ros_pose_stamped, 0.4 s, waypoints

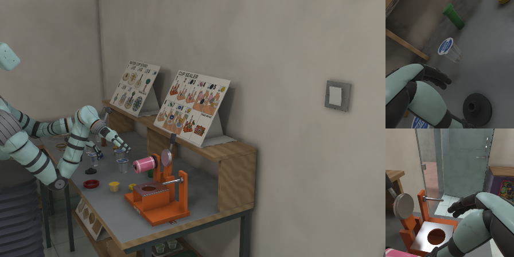R 490 -347 252, 70 -12 -71, -17 -99 0, 72, tips 12 -3 105, 18 81 106, 4 82 105. L 463 72 73, 0 0 -100, -97 26 0, 72, tips 13 3 104, 18 -81 105, 4 -82 105. Base. Camera -50 -1712 731, 51 81 -27, 85 -53 0
right_pose: {position: {x: 0.4899, y: -0.3471, z: 0.2521}, orientation: {x: 0.920, y: -0.079, z: 0.382, w: 0.032}}
right_gripper: {position: 0.0722}
right_thumb: {thumb_x: 0.0123, thumb_y: -0.0034, thumb_z: 0.1048}
right_index: {index_x: 0.0177, index_y: 0.0811, index_z: 0.1056}
right_middle: {middle_x: 0.0039, middle_y: 0.0819, middle_z: 0.1052}
left_pose: {position: {x: 0.4625, y: 0.0719, z: 0.0735}, orientation: {x: 0.608, y: -0.794, z: -0.002, w: 0.001}}
left_gripper: {position: 0.0721}
left_thumb: {thumb_x: 0.0129, thumb_y: 0.0032, thumb_z: 0.1044}
left_index: {index_x: 0.0177, index_y: -0.0813, index_z: 0.1051}
left_middle: {middle_x: 0.0035, middle_y: -0.0816, middle_z: 0.1052}
base: {forward: 0.0000, left: 0.0000, turn_left: 0.000}

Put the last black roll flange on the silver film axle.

right_gripper: {position: 0.0721}
right_index: {index_x: 0.0177, index_y: 0.0813, index_z: 0.1055}
right_middle: {middle_x: 0.0039, middle_y: 0.0820, middle_z: 0.1052}
left_pose: {position: {x: 0.4624, y: 0.0711, z: 0.0122}, orientation: {x: 0.607, y: -0.794, z: 0.001, w: -0.004}}
left_gripper: {position: 0.0716}
left_thumb: {thumb_x: 0.0129, thumb_y: 0.0029, thumb_z: 0.1039}
left_index: {index_x: 0.0177, index_y: -0.0811, index_z: 0.1049}
left_middle: {middle_x: 0.0035, middle_y: -0.0812, middle_z: 0.1052}
base: {forward: 0.0000, left: 0.0002, turn_left: 0.000}
